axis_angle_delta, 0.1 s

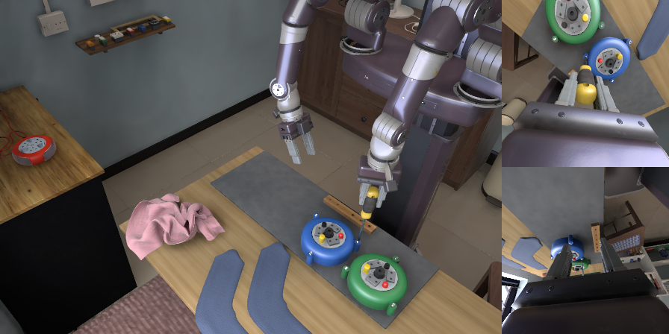R 361 -129 165, -1 45 -89, -100 0 1, 52. L 413 142 216, 1 0 -100, 59 -81 1, 32. Base. Camera 1125 474 976, -50 -55 -67, -74 67 0

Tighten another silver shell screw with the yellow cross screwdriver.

right position: 0.0 0.0 0.0
left position: 0.0 -0.1 0.0; rotation: -0.01 0.01 1.00 29.1; gripper: 1.5
base: 0.0 0.0 0.0
